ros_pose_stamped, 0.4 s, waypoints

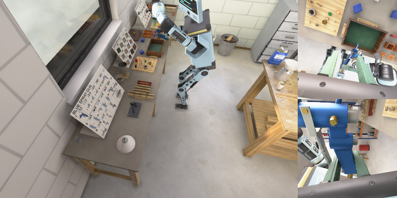R 360 -53 1046, -7 99 -8, 25 -6 -97, 28. L 484 -25 1214, 0 -1 -100, 6 -100 1, 41. Base. Camera 255 1608 2079, 10 -60 -79, -98 -18 1
right_pose: {position: {x: 0.3595, y: -0.0526, z: 1.0458}, orientation: {x: -0.724, y: -0.117, z: -0.060, w: 0.677}}
right_gripper: {position: 0.0284}
left_pose: {position: {x: 0.4835, y: -0.0253, z: 1.2141}, orientation: {x: 1.000, y: 0.028, z: 0.000, w: 0.005}}
left_gripper: {position: 0.0410}
base: {forward: 0.0000, left: 0.0000, turn_left: 0.000}

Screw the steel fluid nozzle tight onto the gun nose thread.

right_pose: {position: {x: 0.3596, y: -0.0531, z: 1.0463}, orientation: {x: -0.723, y: -0.118, z: -0.061, w: 0.678}}
right_gripper: {position: 0.0002}
left_pose: {position: {x: 0.5319, y: 0.0444, z: 1.1941}, orientation: {x: 0.999, y: 0.035, z: 0.001, w: 0.003}}
base: {forward: 0.0000, left: -0.0003, turn_left: 0.000}
